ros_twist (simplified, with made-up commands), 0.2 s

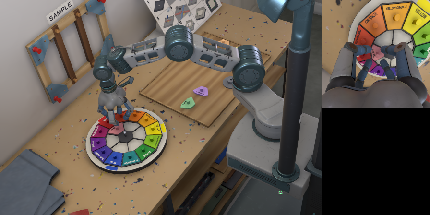R 623 225 84, 0 0 -100, -48 88 0, 41, tips 0 -30 157, 29 0 157, 0 30 157, -30 0 157. Base. Camera -376 1017 1388, 48 -50 -72, -80 -58 -13

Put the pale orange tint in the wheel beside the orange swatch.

twist: {linear: {x: -0.032, y: -0.215, z: 0.003}, angular: {x: 0.00, y: -0.01, z: -0.10}}
gripper: {position: 0.042}
thumb: {thumb_x: 0.000, thumb_y: 0.000, thumb_z: 0.000}
index: {index_x: 0.000, index_y: 0.000, index_z: 0.000}
middle: {middle_x: 0.000, middle_y: 0.000, middle_z: 0.000}
ring: {ring_x: 0.000, ring_y: 0.000, ring_z: 0.000}
cmd_vel: {linear: {x: 0.000, y: 0.000}, angular: {z: 0.00}}
